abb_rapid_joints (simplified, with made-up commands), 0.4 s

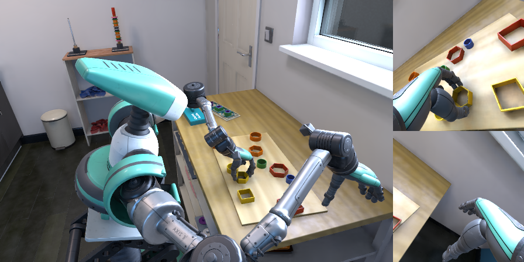R joints 122 71 -81 98 -99 80 -152, 591 -349 194, 0 0 -100, 100 -1 0, 96, tips 15 -12 123, 21 106 124, 4 106 125, -13 107 122, -28 104 102. L joints 113 25 -94 123 59 -96 107, 459 -8 33, -1 -1 -100, -98 -18 1, 45, tips 15 -15 125, 24 -75 126, 6 -76 126, -10 -40 66, -22 -39 60. Torso joints 130. Base. Camera 115 -746 696, 20 84 -50, 97 -25 -5
T_ROB_R: MoveAbsJ [121.8,70.6,-81.2,97.9,-98.8,79.5,-152.0], v10, fine, tool0;
T_ROB_R: g_MoveTo 96.0;
T_ROB_R: Set_thumb [14.9,-12.0,123.1];
T_ROB_R: Set_index [21.1,105.6,124.2];
T_ROB_R: Set_middle [3.9,106.3,125.3];
T_ROB_R: Set_ring [-12.5,106.7,121.6];
T_ROB_R: Set_little [-28.1,104.4,102.2];
T_ROB_L: MoveAbsJ [112.9,25.2,-94.3,122.7,59.1,-96.0,107.0], v10, fine, tool0;
T_ROB_L: g_MoveTo 45.2;
T_ROB_L: Set_thumb [14.9,-15.4,124.8];
T_ROB_L: Set_index [24.0,-75.2,125.9];
T_ROB_L: Set_middle [6.3,-76.0,125.8];
T_ROB_L: Set_ring [-9.9,-39.9,66.0];
T_ROB_L: Set_little [-21.7,-39.1,59.8];
Set_torso [130.5];
Set_base [0.0,0.0,0.0];

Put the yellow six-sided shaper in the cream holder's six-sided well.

T_ROB_L: MoveAbsJ [113.6,25.5,-93.1,122.9,60.3,-96.7,106.4], v30, fine, tool0;
T_ROB_L: g_MoveTo 41.8;
T_ROB_L: Set_thumb [15.1,-17.9,124.7];
T_ROB_L: Set_index [23.8,-75.7,124.8];
T_ROB_L: Set_middle [6.3,-74.8,124.9];
T_ROB_L: Set_ring [-9.9,-40.4,64.5];
T_ROB_L: Set_little [-20.5,-39.1,57.6];
